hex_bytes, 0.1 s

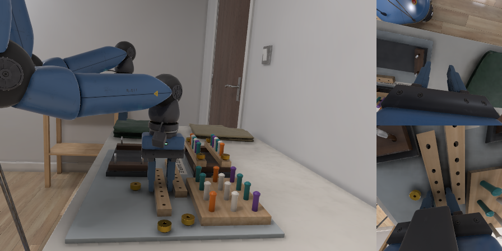R -49 260 615, 0 100 0, 98 0 18, 33. L -225 159 978, 0 100 0, -16 0 99, 42. Base. Camera 1067, 1 18 98, 100 -7 0

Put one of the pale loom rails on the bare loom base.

801802805800800800FFF8008008008008008008E1800800800
